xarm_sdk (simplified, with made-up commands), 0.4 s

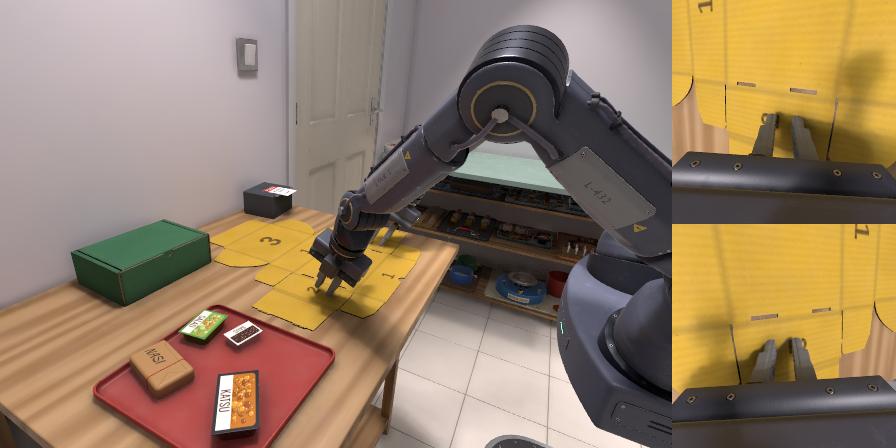R 611 -136 801, 41 18 -89, 91 0 42, 19. L 612 147 801, 41 -17 -90, -91 0 -41, 19. Base. Camera 282 750 1226, 42 -82 -38, -88 -48 4
right.set_servo_cartesian([611.2, -136.4, 801.1, 155.1, -9.3, 94.3])
right.set_gripper_position(146)
left.set_servo_cartesian([611.7, 146.8, 801.2, -155.2, -8.9, -94.4])
left.set_gripper_position(144)
base.move(0.0, 0.0, 0.0)

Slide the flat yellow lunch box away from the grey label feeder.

right.set_servo_cartesian([546.2, -136.6, 796.1, 155.5, -9.3, 94.2])
right.set_gripper_position(155)
left.set_servo_cartesian([546.2, 146.8, 796.2, -155.7, -8.9, -94.3])
left.set_gripper_position(153)
base.move(0.0, 0.2, 0.0)
